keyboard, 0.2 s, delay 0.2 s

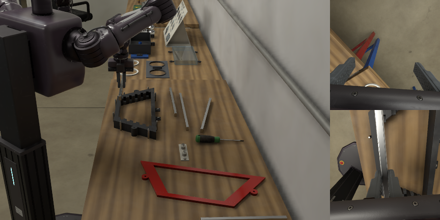R -182 695 1630, 0 100 0, 100 0 4, 11. L -487 593 1977, 6 100 5, -79 2 61, 110. Base. Camera 845, 1 45 89, 100 -2 0

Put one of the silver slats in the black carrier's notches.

R> f15 i1 l1 x11 L> s1
